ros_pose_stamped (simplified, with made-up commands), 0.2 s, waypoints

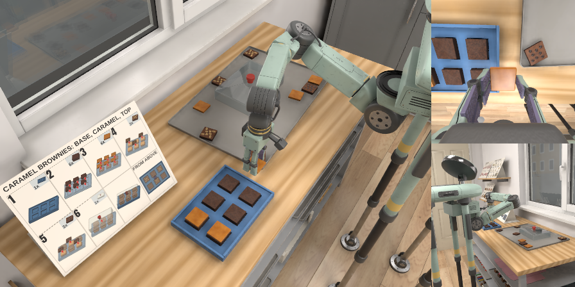R 543 296 102, -1 -1 -100, -19 -98 1, 49. Base. Camera 339 1008 989, 29 -61 -74, -90 -43 0
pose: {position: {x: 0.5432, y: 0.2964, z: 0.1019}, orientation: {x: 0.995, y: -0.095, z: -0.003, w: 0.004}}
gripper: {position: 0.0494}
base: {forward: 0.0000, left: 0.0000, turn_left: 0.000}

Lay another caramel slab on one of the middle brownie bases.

pose: {position: {x: 0.5434, y: 0.3617, z: 0.1009}, orientation: {x: 0.995, y: -0.100, z: 0.001, w: 0.002}}
gripper: {position: 0.0455}
